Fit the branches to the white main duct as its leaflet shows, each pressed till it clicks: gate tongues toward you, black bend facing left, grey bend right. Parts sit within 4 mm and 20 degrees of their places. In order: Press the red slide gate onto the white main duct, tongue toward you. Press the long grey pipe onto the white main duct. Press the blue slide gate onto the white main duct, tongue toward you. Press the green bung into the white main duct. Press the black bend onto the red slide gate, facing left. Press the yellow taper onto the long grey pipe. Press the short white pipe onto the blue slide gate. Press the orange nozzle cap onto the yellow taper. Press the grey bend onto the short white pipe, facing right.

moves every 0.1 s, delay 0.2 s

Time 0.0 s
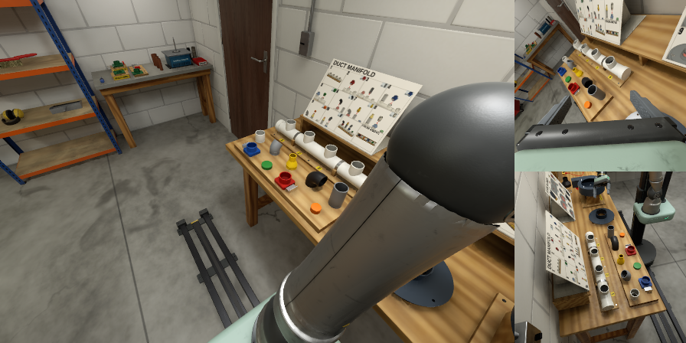C544 R606598346477560577591542494110e539525280

hold
B502500500
B508500500
B517500500
B526501500
B534501501
B542501501
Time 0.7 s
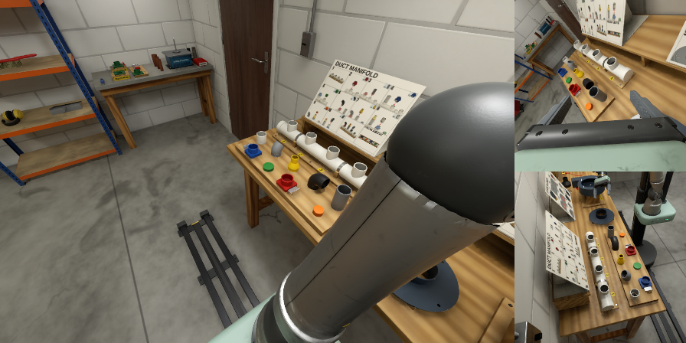C543 R606598346477560577591542494110e541525279

B548501501
B554501500
B559501500
B563501501
B566502501
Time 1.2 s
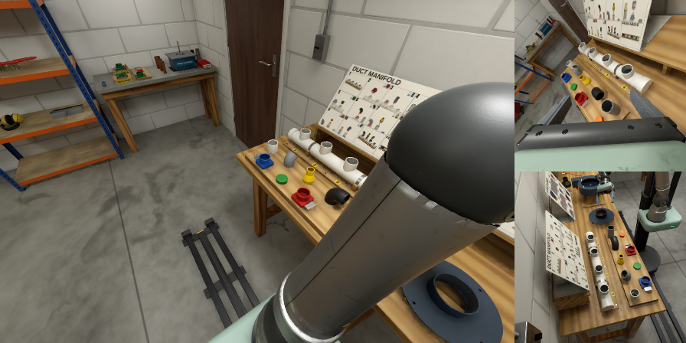C544 R606598346477560577591542494110e541525277

B568502501
B569501501
B569501501
B568501501
B565501501
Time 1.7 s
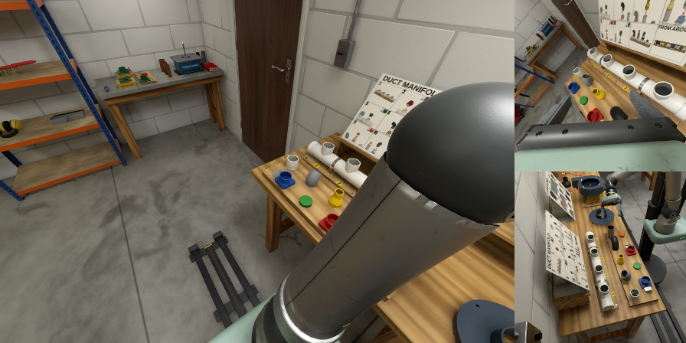C544 R606598346477560577591542494110e542525277

B562501501
B558501501
B553501501
B547500500
B541500500
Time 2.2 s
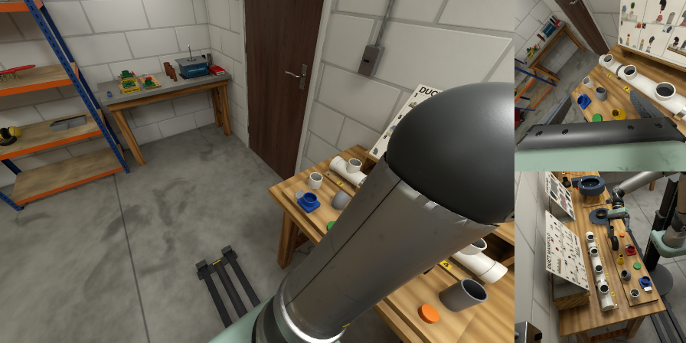C544 R606598346477560577591542494110e540525280

B533501500
B525501501
B517500501
B509500500
hold
